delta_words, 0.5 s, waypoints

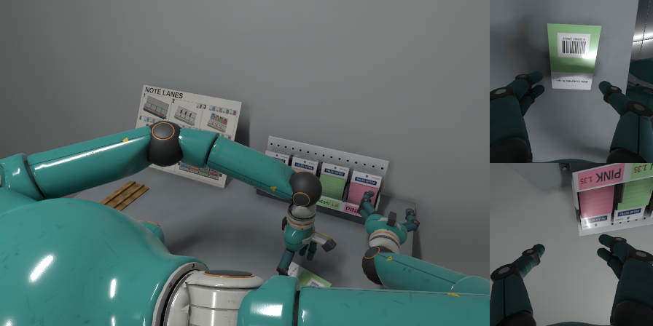R 361 544 643, 42 11 90, -89 -12 43, 82, tips 0 -50 145, 12 49 147, -12 49 147. L 118 638 533, 1 100 1, -63 1 -78, 85, tips 0 52 145, 12 -50 147, -12 -50 147. Base. Camera 690, 0 54 84, 100 1 0

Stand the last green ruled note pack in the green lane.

R right 0 open 1t500500500i500500500m500500500 L down 37 ccw 1 open 1t500500500i500500500m500500500 B500500500
